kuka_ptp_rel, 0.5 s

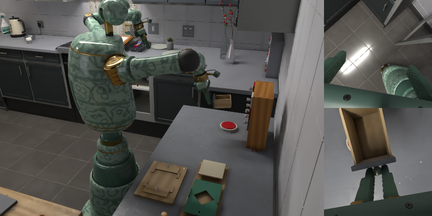R joints 115 40 -119 112 -130 87 -101, 499 -223 186, 32 -19 -93, -51 -86 0, 14. L joints 54 113 -34 129 131 -90 52, 330 439 327, 34 -1 -94, -1 -100 1, 110. Torso joints 385. Base. Camera -78 -1383 807, 24 86 -46, 96 -28 -2

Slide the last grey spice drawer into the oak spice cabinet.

R: PTP_REL {A1 2.96, A2 -2.68, A3 0.55, A4 -12.11, A5 3.93, A6 1.95, A7 -7.22}
R: GRIP(0.0)
